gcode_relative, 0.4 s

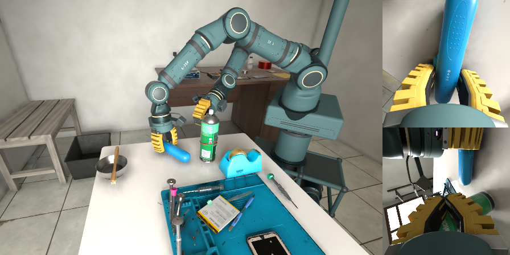R 350 549 121, 10 89 -44, -5 -44 -90, 0. L 444 618 19, -17 3 -98, 20 98 0, 34. Camera 75 1119 415, 42 -78 -46, -87 -48 3

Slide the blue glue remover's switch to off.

T1 G91 G1 X0.2 Y-3.8 Z2.7
T2 G91 G1 X-13.8 Y53.2 Z-0.6 A0.3 B0.1 C-4.6 S31.0
